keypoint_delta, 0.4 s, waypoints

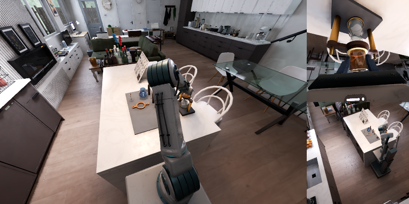R 289 531 698, 46 73 51, -75 1 66, 50. Base. Head -19 42. Camera 713, 0 67 74, 100 0 0

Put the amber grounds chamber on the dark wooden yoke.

R500500500514501489488501511 B500500500
